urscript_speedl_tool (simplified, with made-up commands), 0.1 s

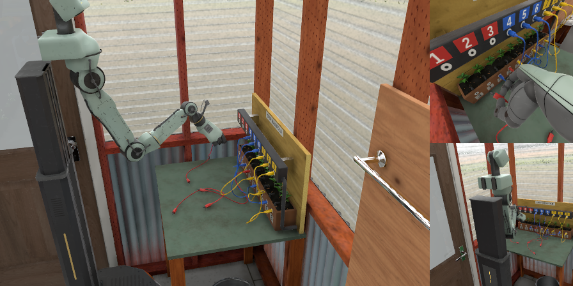R 1 926 1868, 22 78 58, 67 31 -68, 0, tips 23 42 128, 25 67 131, 8 54 76, -13 52 67. Base. Camera 1121, -1 45 89, 100 2 0

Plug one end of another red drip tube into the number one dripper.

speedl(in_tool([-0.060, 0.090, 0.198, -0.49, 0.02, 0.52]), a=5)
rq_move(254)
set_thumb([0.000, 0.000, 0.000])
set_index([0.000, 0.000, 0.000])
set_middle([0.000, 0.000, 0.000])
set_ring([0.000, 0.000, 0.000])
set_base([0.000, 0.000, 0.00])
